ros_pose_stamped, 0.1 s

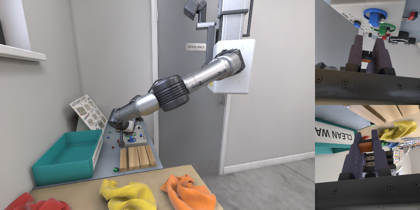R 545 240 986, 0 70 -71, -100 0 0, 21. L 546 263 961, 0 -71 -71, 100 0 0, 19. Base. Camera 219 973 1292, 21 -95 -22, -98 -22 -1
right_pose: {position: {x: 0.5454, y: 0.2403, z: 0.9856}, orientation: {x: -0.653, y: 0.655, z: 0.269, w: 0.270}}
right_gripper: {position: 0.0209}
left_pose: {position: {x: 0.5459, y: 0.2629, z: 0.9607}, orientation: {x: 0.654, y: 0.653, z: -0.272, w: 0.269}}
left_gripper: {position: 0.0187}
base: {forward: 0.0000, left: 0.0000, turn_left: 0.000}

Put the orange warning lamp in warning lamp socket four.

right_pose: {position: {x: 0.5457, y: 0.2401, z: 0.9861}, orientation: {x: -0.654, y: 0.654, z: 0.270, w: 0.269}}
right_gripper: {position: 0.0000}
left_pose: {position: {x: 0.5460, y: 0.2628, z: 0.9608}, orientation: {x: 0.654, y: 0.653, z: -0.271, w: 0.269}}
left_gripper: {position: 0.0000}
